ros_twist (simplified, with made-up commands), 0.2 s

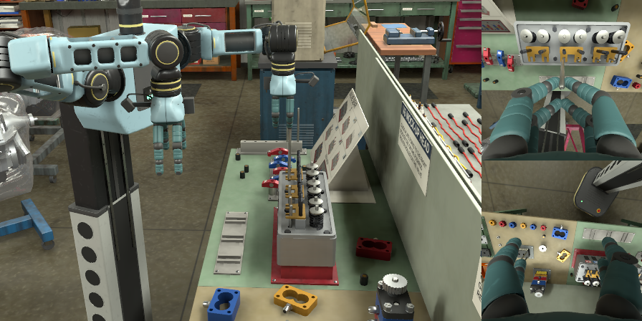R 331 -292 399, 0 0 -100, -44 90 0, 112, tips 19 -66 131, 19 66 131, -19 66 131, -19 -66 131. L 428 107 352, 0 1 -100, 34 -94 -1, 3, tips 19 10 131, 19 -9 131, -19 -6 130, -19 6 130. Base. Camera 896 -1171 831, -39 83 -40, 91 41 -2

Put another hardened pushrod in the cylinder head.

right_twist: {linear: {x: -0.001, y: 0.002, z: 0.001}, angular: {x: 0.00, y: 0.00, z: 0.00}}
right_gripper: {position: 0.112}
right_thumb: {thumb_x: 0.000, thumb_y: 0.000, thumb_z: 0.000}
right_index: {index_x: 0.000, index_y: 0.000, index_z: 0.000}
right_middle: {middle_x: 0.000, middle_y: 0.000, middle_z: 0.000}
right_ring: {ring_x: 0.000, ring_y: 0.000, ring_z: 0.000}
left_twist: {linear: {x: 0.001, y: -0.002, z: -0.001}, angular: {x: 0.00, y: 0.00, z: 0.00}}
left_gripper: {position: 0.000}
left_thumb: {thumb_x: 0.000, thumb_y: 0.000, thumb_z: 0.000}
left_index: {index_x: 0.000, index_y: 0.000, index_z: 0.000}
left_middle: {middle_x: 0.000, middle_y: 0.000, middle_z: 0.000}
left_ring: {ring_x: 0.000, ring_y: 0.000, ring_z: 0.000}
cmd_vel: {linear: {x: 0.000, y: 0.000}, angular: {z: 0.00}}
